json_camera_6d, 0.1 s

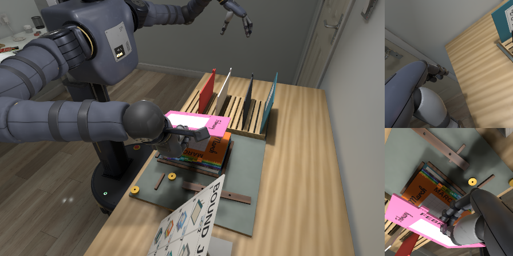R -21 10 600, 29 -39 87, -6 91 42, 0, tips 16 41 124, 26 53 125, 8 54 125, -9 41 58, -19 36 59. L 196 -433 998, 2 76 65, -96 -18 23, 96, tips 15 12 123, 21 -106 124, 4 -106 125, -12 -107 122, -28 -104 102. Base. Camera 578, -2 -76 -65
{"right": {"position": [-0.021, 0.010, 0.600], "rotation": [0.955, 0.173, -0.240, -0.058, 0.905, 0.421], "gripper": 0.000, "thumb": [0.016, 0.041, 0.124], "index": [0.026, 0.053, 0.125], "middle": [0.008, 0.054, 0.125], "ring": [-0.009, 0.041, 0.058], "little": [-0.019, 0.036, 0.059]}, "left": {"position": [0.196, -0.433, 0.998], "rotation": [-0.290, 0.630, -0.720, -0.957, -0.177, 0.231], "gripper": 0.096, "thumb": [0.015, 0.012, 0.123], "index": [0.021, -0.106, 0.124], "middle": [0.004, -0.106, 0.125], "ring": [-0.012, -0.107, 0.122], "little": [-0.028, -0.104, 0.102]}, "base": [0.000, 0.000, 0.000]}

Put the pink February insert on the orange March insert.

{"right": {"position": [-0.020, 0.029, 0.616], "rotation": [0.943, 0.201, -0.264, -0.040, 0.858, 0.511], "gripper": 0.000, "thumb": [0.020, 0.074, 0.105], "index": [0.020, 0.037, 0.117], "middle": [0.004, 0.039, 0.116], "ring": [-0.009, 0.041, 0.057], "little": [-0.018, 0.036, 0.059]}, "left": {"position": [0.196, -0.433, 0.998], "rotation": [-0.290, 0.630, -0.720, -0.957, -0.177, 0.231], "gripper": 0.096, "thumb": [0.015, 0.012, 0.123], "index": [0.021, -0.106, 0.124], "middle": [0.004, -0.106, 0.125], "ring": [-0.012, -0.107, 0.122], "little": [-0.028, -0.104, 0.102]}, "base": [0.000, 0.000, 0.000]}
